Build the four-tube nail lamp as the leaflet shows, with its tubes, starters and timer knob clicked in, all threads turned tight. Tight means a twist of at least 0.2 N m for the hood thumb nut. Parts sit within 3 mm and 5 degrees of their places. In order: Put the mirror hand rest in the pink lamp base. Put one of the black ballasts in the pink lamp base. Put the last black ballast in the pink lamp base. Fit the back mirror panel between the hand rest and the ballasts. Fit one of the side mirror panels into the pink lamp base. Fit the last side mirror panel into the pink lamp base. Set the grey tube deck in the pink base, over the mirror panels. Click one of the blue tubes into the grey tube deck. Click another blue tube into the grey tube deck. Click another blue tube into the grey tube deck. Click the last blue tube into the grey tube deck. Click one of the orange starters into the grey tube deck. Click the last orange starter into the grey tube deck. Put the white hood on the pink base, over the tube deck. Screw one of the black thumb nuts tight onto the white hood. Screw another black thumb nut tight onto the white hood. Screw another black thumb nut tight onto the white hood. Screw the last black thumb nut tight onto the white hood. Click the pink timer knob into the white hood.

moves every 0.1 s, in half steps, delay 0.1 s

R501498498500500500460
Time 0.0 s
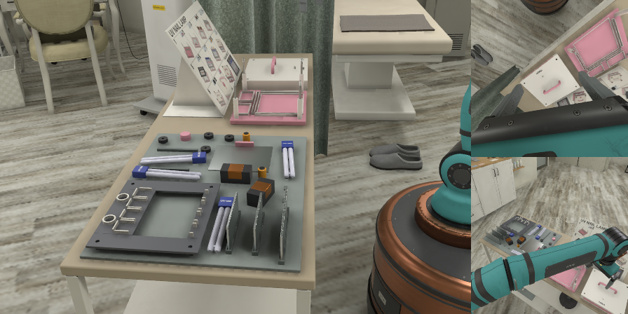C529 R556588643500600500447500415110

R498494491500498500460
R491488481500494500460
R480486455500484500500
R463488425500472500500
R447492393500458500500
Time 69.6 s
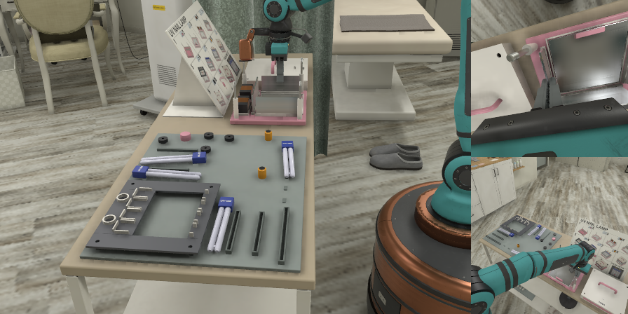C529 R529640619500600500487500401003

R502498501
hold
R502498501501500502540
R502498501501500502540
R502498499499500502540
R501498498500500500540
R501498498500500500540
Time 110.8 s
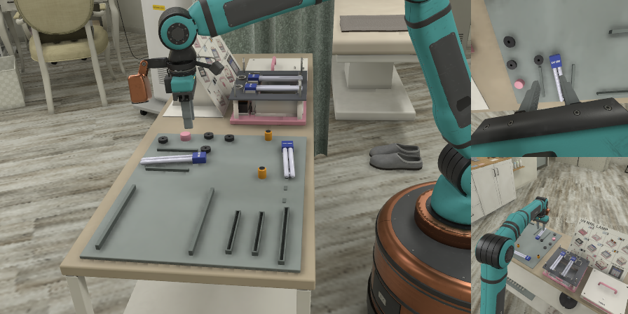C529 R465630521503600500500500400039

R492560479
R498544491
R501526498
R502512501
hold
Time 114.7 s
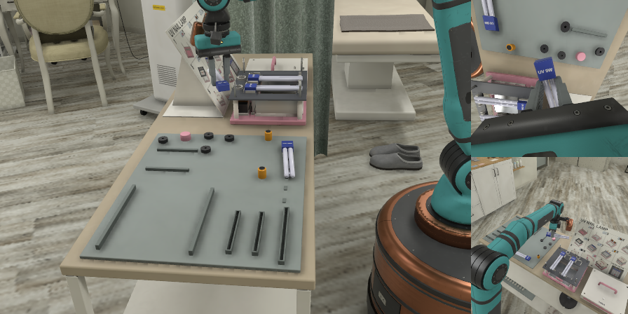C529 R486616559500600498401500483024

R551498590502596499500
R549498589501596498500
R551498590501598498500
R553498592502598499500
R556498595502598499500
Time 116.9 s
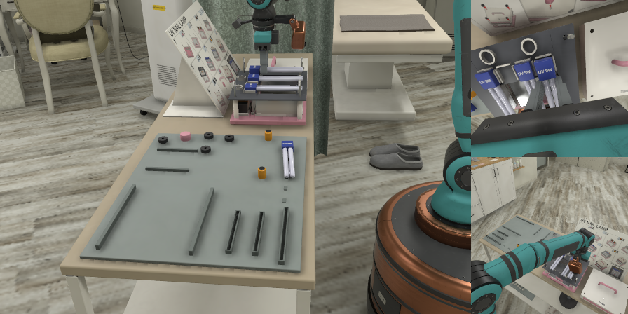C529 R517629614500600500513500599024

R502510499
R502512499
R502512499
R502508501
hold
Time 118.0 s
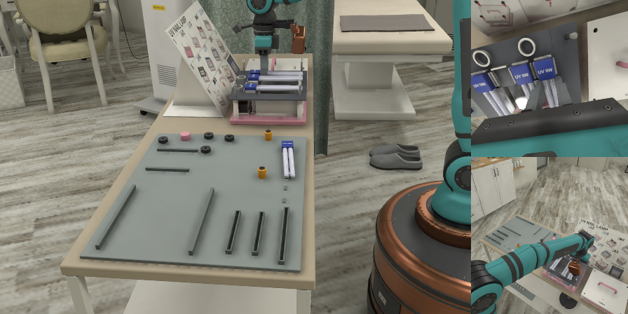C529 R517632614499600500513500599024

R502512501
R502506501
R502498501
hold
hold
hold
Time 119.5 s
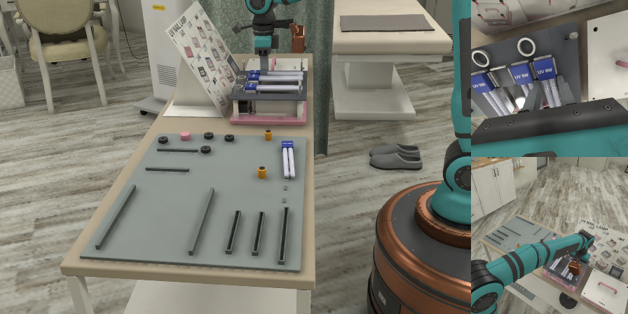C529 R517632614501600500513500599031

hold
R501484498
R500470500
R501444498
R504428493499498502500
R506428466499488502500
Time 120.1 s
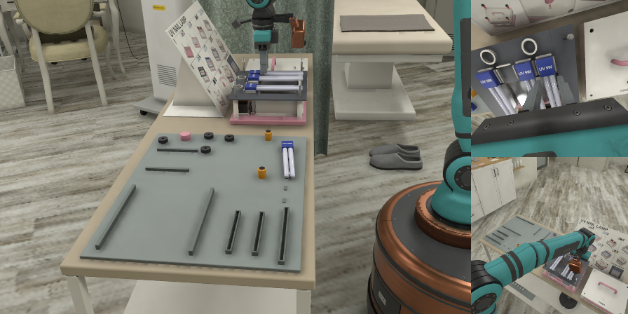C529 R517626614501600500513500599031

R509444432500476500500
R512468393500456500500
R516486365500442500500
R518494351499428502500
R518498345498422499500
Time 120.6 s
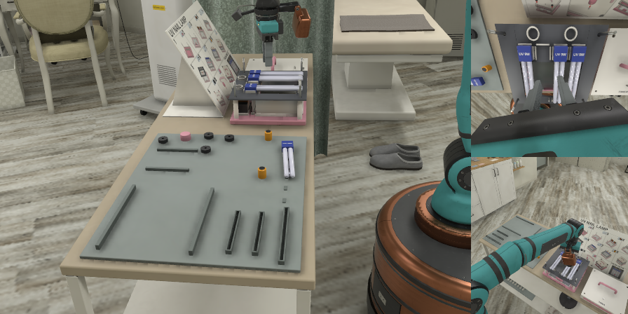C529 R519617594500600500485500599031

R518498345498414499500
R518500345498412499500
R517500347498410501500
R517504347498412499500
R516516349498414499500
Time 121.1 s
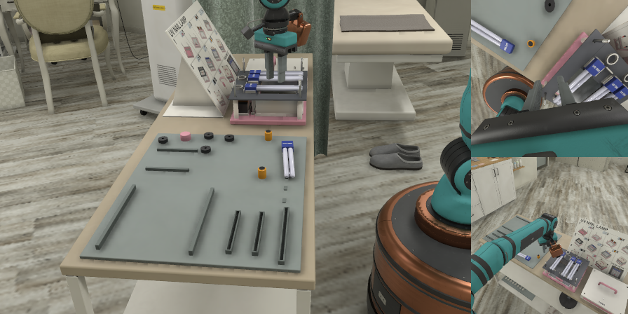C529 R522618560500600500426500568031

R518530351498418499500
R517548361496426499500
R515560377496436499500
R513570404498454499500
R510574430498468501500
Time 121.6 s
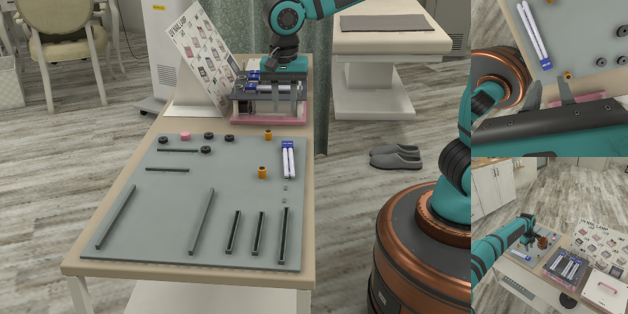C529 R525627529502600500401502516031

R508570457
R503562476
R503544490
R503526497
R504512501500500500500
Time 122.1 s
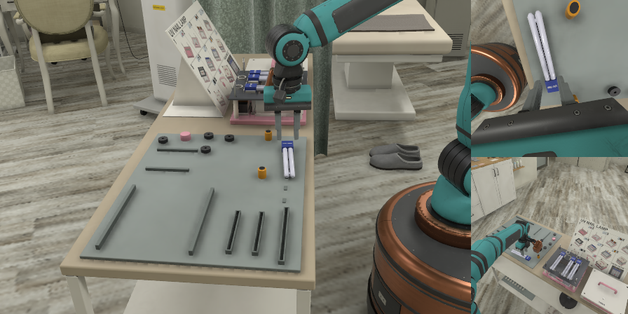C529 R526641521501600500400501506031

hold
hold
hold
R502508499500500500511
R501520498
R500534500
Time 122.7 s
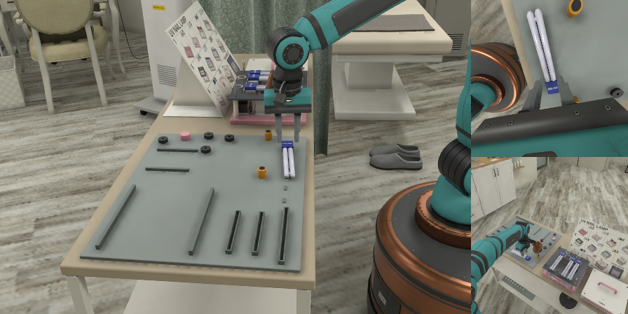C529 R526643521501600500400501506037

R502540501
R504536501
R504524501
R502510501
hold
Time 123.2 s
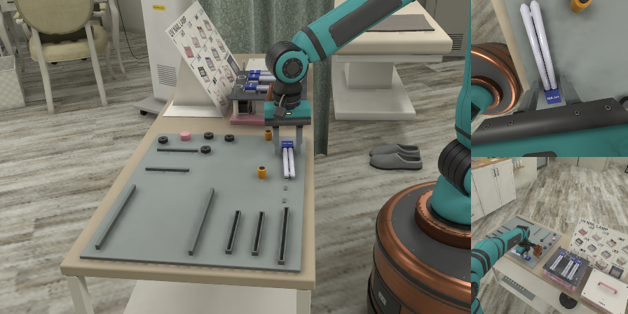C529 R526651521502600500400502506042

hold
hold
R502498501499500502460
R502498501499500502460
R502498501500500500464
hold
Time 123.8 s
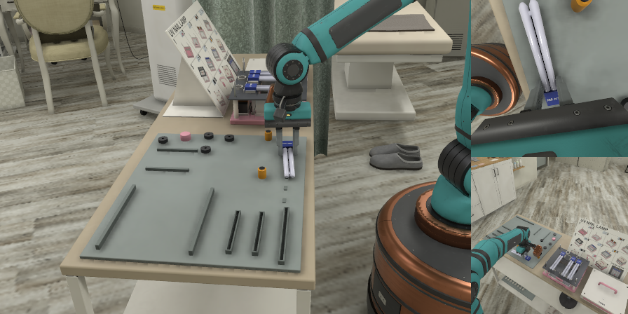C529 R526651521501600500400501506024

hold
hold
R502484501
R501466502
R501434513501498502500
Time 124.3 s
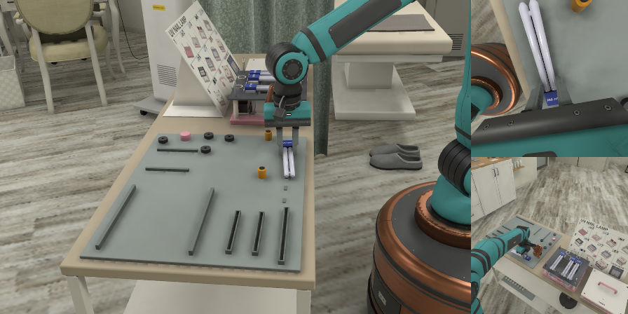C529 R526650521502600500400502506024

R498410529499494502500
R494392559500476500500
R488388586500454500500
R482398612500432500500
R482412628502420501500
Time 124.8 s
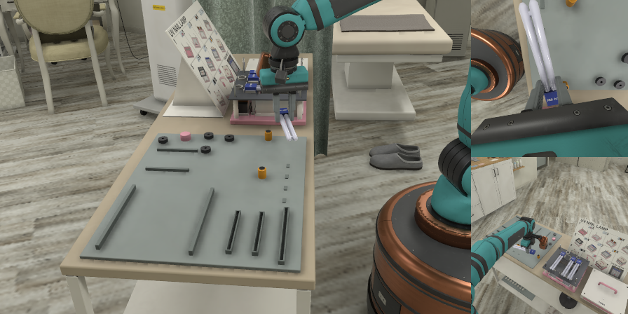C529 R524630532501600500401501487024

R479434638502412501500
R478448641501408502500
R477464643501406502500
R478476648502406501500
R478490648502410501500
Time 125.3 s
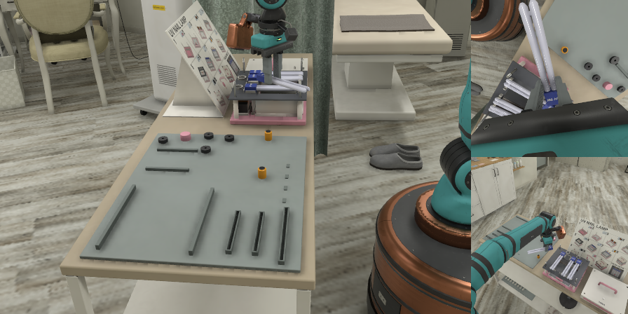C529 R519616563500600500432500426024

R477504643500418500500
R481524624500432500500
R485540602502446501500
R491550568502466501500
R496552543502482501500
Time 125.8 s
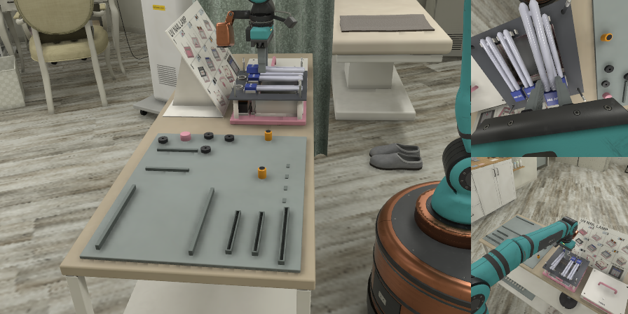C529 R514620591500600500482500402024

R499542518
R502530507
R502514501
hold
hold
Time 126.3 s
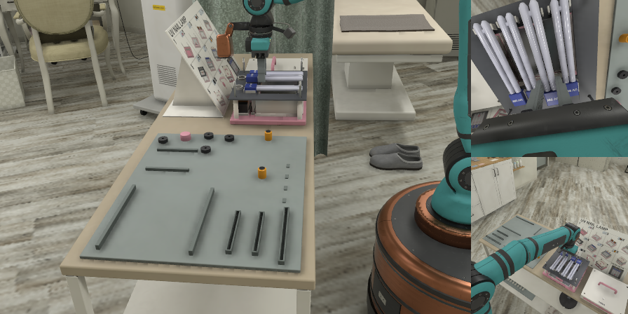C529 R514628594500600500486500401024

hold
R502498501
R502500501
R502502501
R502506499
R502508499
R502510499
R502510501
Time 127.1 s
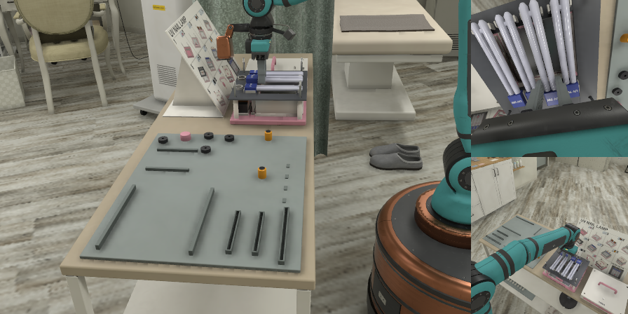C529 R514630594500600500486500401024

R502510501
R502510501
R502498501
hold
hold
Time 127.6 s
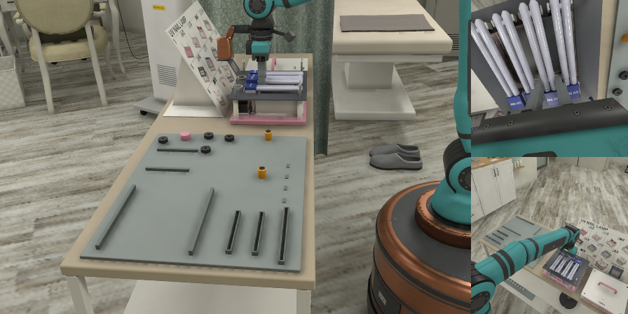C529 R514630594500600500486500401024

hold
hold
hold
R504488499
R504482499498500499500
R504482499
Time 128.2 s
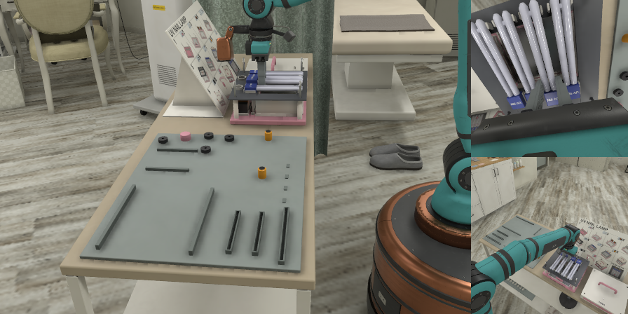C529 R514630594500600500486500401024

hold
R502496501
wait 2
R502498501
R502500501
R500502500
R500506500
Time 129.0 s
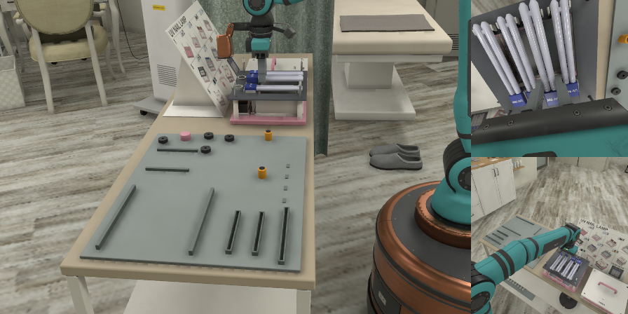C529 R514629594501600500486500401024

R502508501
R502510501
R502508501
R502510501
hold
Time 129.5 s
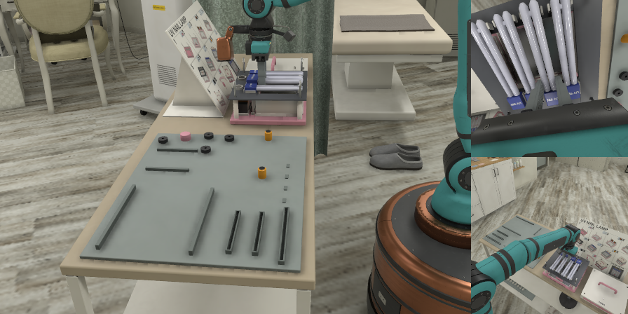C529 R514631594501600500486500401024

hold
R502498501
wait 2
R502504499
R502508499
R502512499
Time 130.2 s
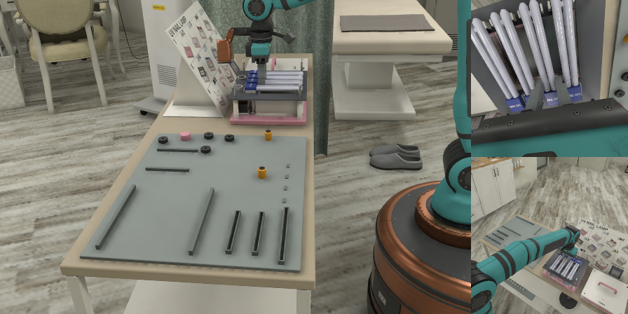C529 R514632594500600500486500401024

R502514499
R502514499
hold
R502506501
R502498501
hold
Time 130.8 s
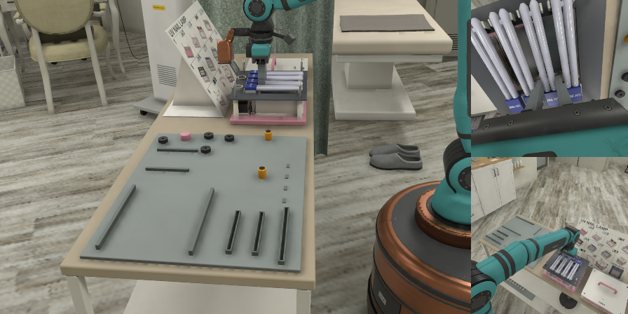C529 R514633594500600500486500401024

hold
R502498499
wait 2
R502498499499500502510
R502498499499500502507
hold
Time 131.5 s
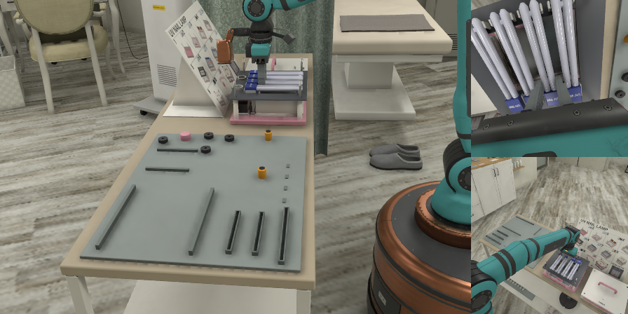C529 R514632594501600500486500401033

hold
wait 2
R502484501
R502468501
R502442501
R500428494500498500500
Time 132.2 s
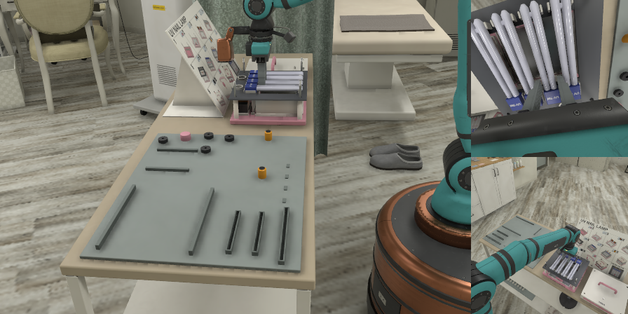C529 R514630594500600500486500401031

R493428467500492500500
R484446431500484500500
R473468392500472500500
R467488368500462500500
R463506354500454500500
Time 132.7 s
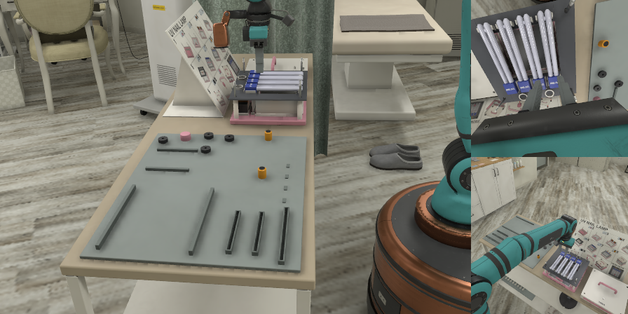C529 R511618584500600500495500400031

R463522352500450500500
R465540361499454502500
R469554375498458501500
R477566400498468501500
R484570427498478501500
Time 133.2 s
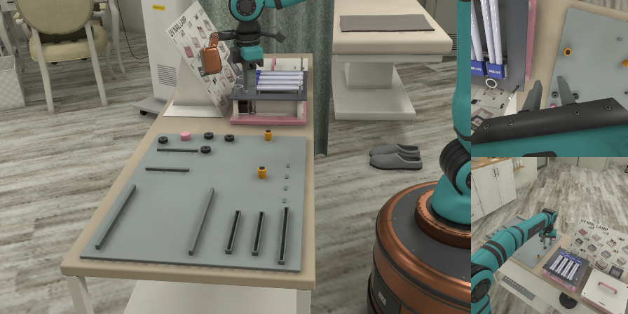C529 R503624553500600501530501405031

R490570454
R497560474498496501500
R499544489
R501528498
R502514501500500500500
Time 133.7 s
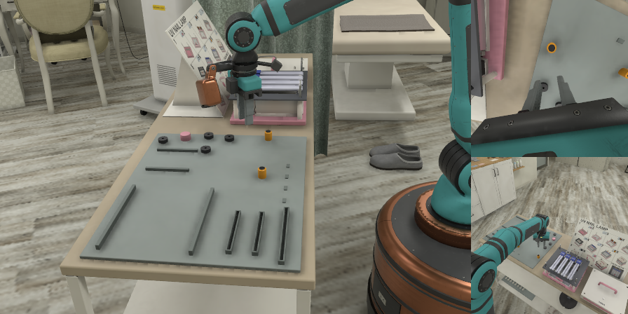C529 R501638542500600500540500408031

hold
hold
hold
R506492500500500500505
R514488502
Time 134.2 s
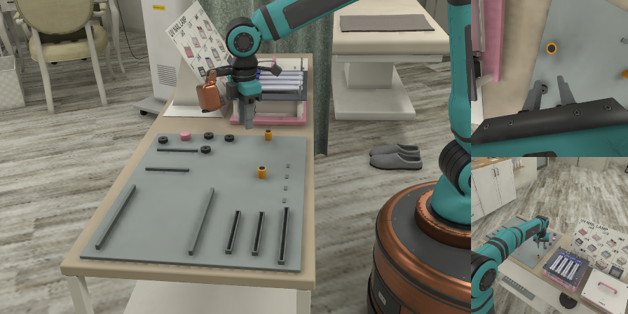C529 R500640542500600500540500408031

R532486503
R550488506
R562498508
R562510508
R552530507
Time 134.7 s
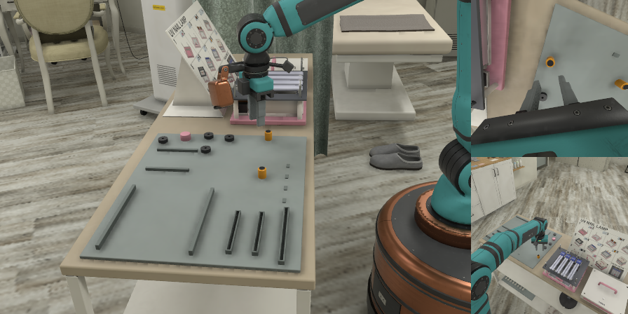C529 R509639543500600500540500408036

R538540505
R520544504
R508536500
R504526501
R502516501
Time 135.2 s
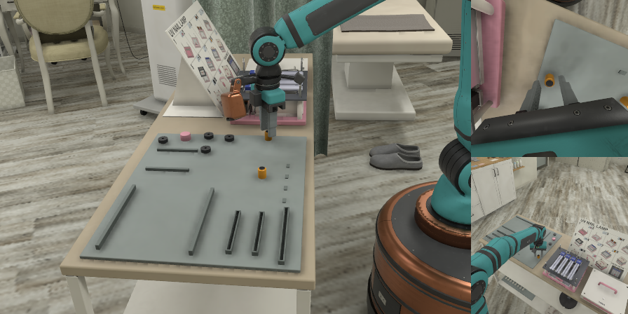C529 R515648543500600500540500408036

hold
hold
hold
R502498501500500500464
hold
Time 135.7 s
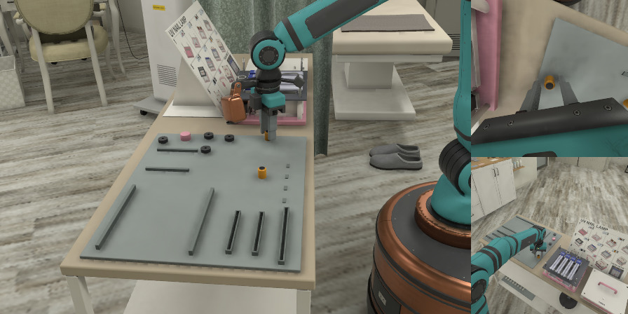C529 R515650543500600500540500408034

hold
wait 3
R502484501
R501466502
R499436512
R492412527
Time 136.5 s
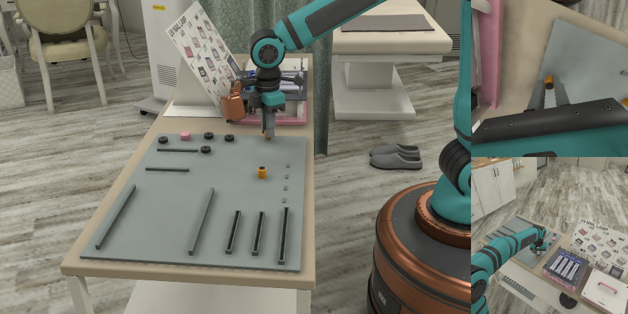C529 R515648543500600500540500408019

R480396557
R467394586500498500500
R457410613500496500500
R453428628
R451450634502496501500
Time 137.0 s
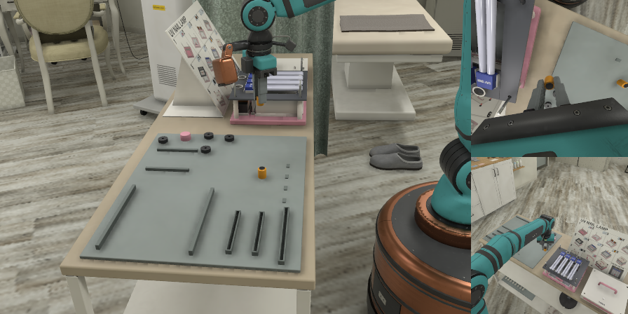C529 R510627557500600500541500409019

R452468632502496501500
R455488620502496501500
R462504603502496501500
R472520577
R481532553
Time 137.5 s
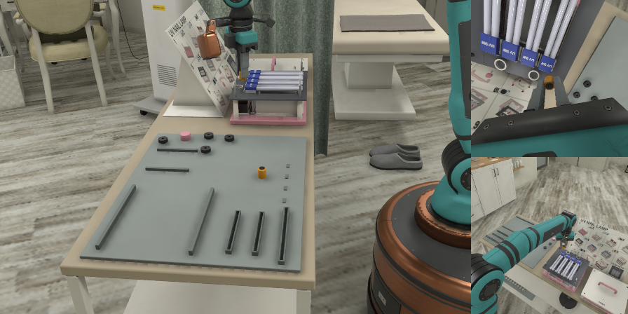C529 R499620585500600499543499410019

R492532527
R499524512
R501512502
R502504499
hold
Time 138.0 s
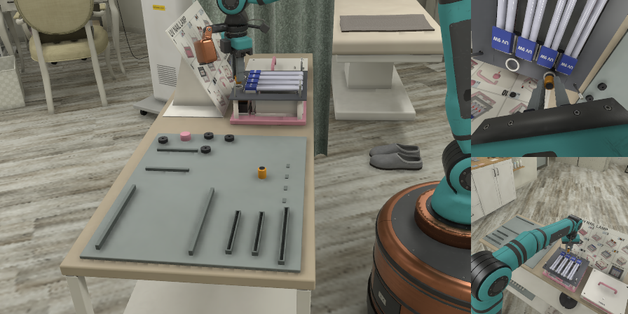C529 R496627592500600500544500410019

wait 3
R502498501
R502500501
R502504501
R502508501
R502510501
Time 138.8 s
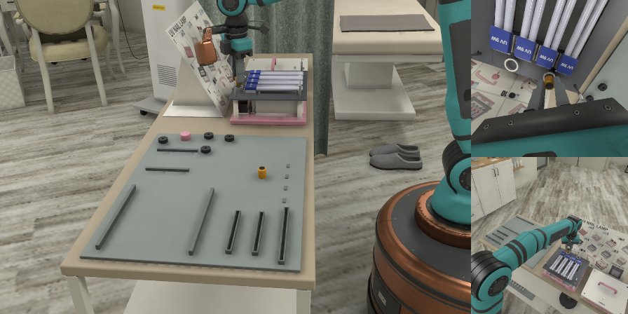C529 R496627592500600500544500410019

R502512501
R502510501
hold
hold
hold
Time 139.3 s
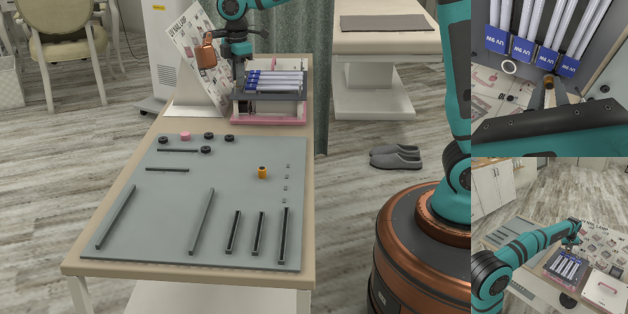C529 R496630592500600500544500410019

R504502501
R504506501
R502510501
R502512501
R502514501
R502512501
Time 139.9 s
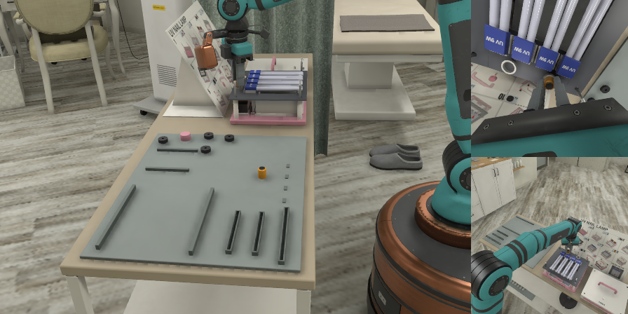C529 R496631592500600500544500410019

R502504501
R502500501
R502498501
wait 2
R502498501500500500510
R502498501500500500507
hold
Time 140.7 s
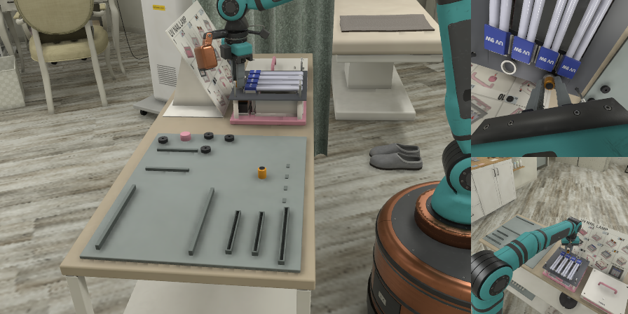C529 R496631592500600500544500410028

hold
R504496499
hold
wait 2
R502484501
R502470501
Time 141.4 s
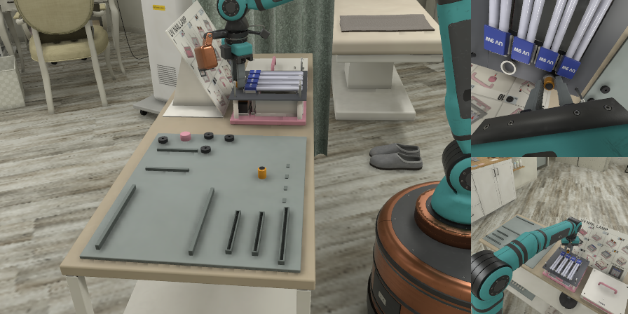C529 R496631592500600500544500410026

R502444494
R503428482
R509426448
R515442413500502500500
R518466378
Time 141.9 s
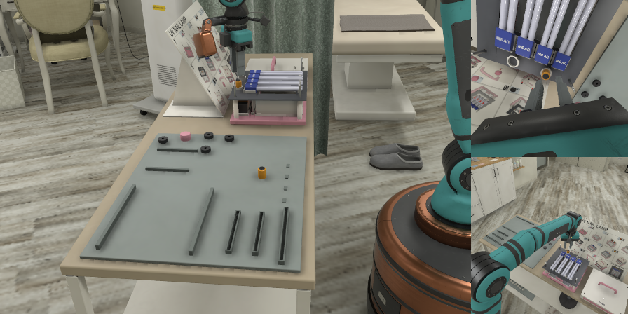C529 R496619588500600500544500410026

R522484359500504500500
R522496350498504499500
R523498348498506499500
R523498346
R521498346498506499500
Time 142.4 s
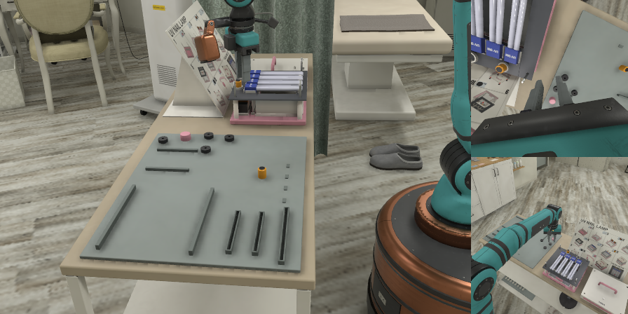C529 R501615558500600501541501409026

R521500346
R523506348498506501500
R522518350
R523530355498506501500
R520546364498504499500
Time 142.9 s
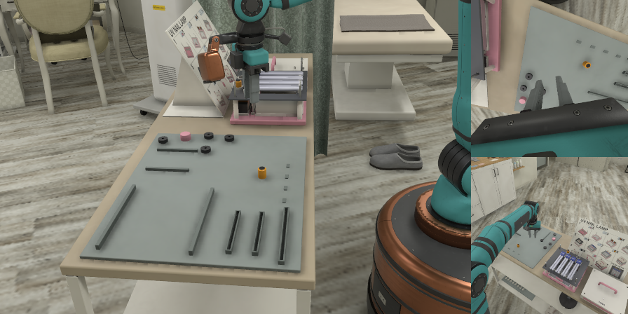C529 R505617523500600501538501407026

R518560378498504499500
R515570404
R512576431
R508570459
R505560476
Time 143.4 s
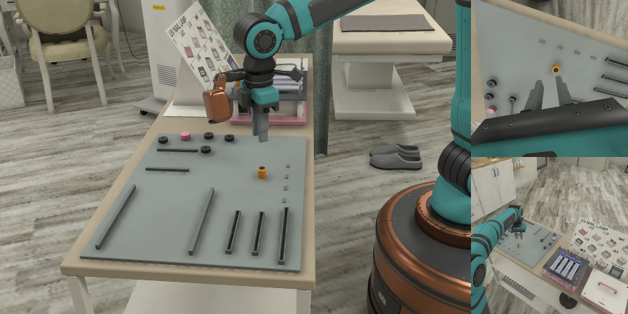C529 R508630498500600501536501407026

R503542490
R503526497
R502512501
R502504501
hold
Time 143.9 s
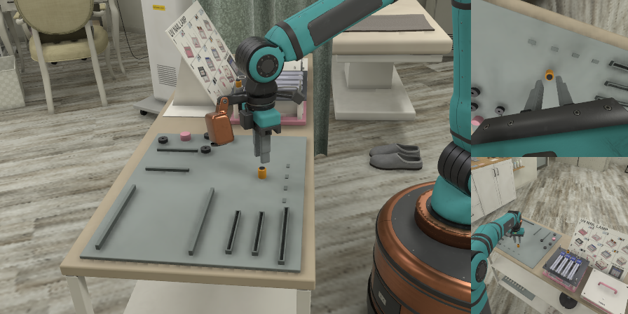C529 R509640495500600500536500407026

hold
hold
R502506501500502500510
R502518501
R502534501
R504542501
